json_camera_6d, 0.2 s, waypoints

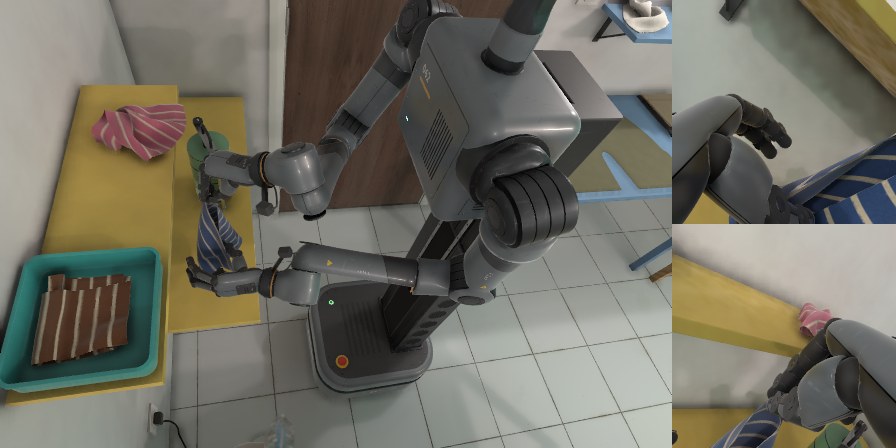R -252 -56 811, -52 48 70, -79 -59 -19, 0, tips 19 41 124, 24 51 125, 6 39 120, -14 43 56. L -279 69 903, -68 -56 48, 73 -50 46, 62, tips 17 -8 124, 27 -86 125, 6 -86 125, -13 -40 67. Base. Camera 1026, 14 -56 -82
{"right": {"position": [-0.252, -0.056, 0.811], "rotation": [-0.321, 0.650, -0.689, -0.789, -0.586, -0.186], "gripper": 0.000, "thumb": [0.019, 0.041, 0.124], "index": [0.024, 0.051, 0.125], "middle": [0.006, 0.039, 0.120], "ring": [-0.014, 0.043, 0.056]}, "left": {"position": [-0.279, 0.069, 0.903], "rotation": [0.019, -0.664, -0.747, 0.735, -0.498, 0.461], "gripper": 0.062, "thumb": [0.017, -0.008, 0.124], "index": [0.027, -0.086, 0.125], "middle": [0.006, -0.086, 0.125], "ring": [-0.013, -0.040, 0.067]}, "base": [0.000, 0.000, 0.000]}

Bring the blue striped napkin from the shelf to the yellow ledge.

{"right": {"position": [-0.252, -0.056, 0.811], "rotation": [-0.321, 0.650, -0.689, -0.788, -0.586, -0.186], "gripper": 0.000, "thumb": [0.021, 0.071, 0.109], "index": [0.023, 0.032, 0.117], "middle": [0.006, 0.033, 0.116], "ring": [-0.013, 0.043, 0.056]}, "left": {"position": [-0.276, 0.082, 0.910], "rotation": [0.019, -0.664, -0.747, 0.735, -0.498, 0.461], "gripper": 0.062, "thumb": [0.017, -0.008, 0.124], "index": [0.027, -0.086, 0.125], "middle": [0.006, -0.086, 0.125], "ring": [-0.013, -0.040, 0.067]}, "base": [0.000, 0.000, 0.000]}
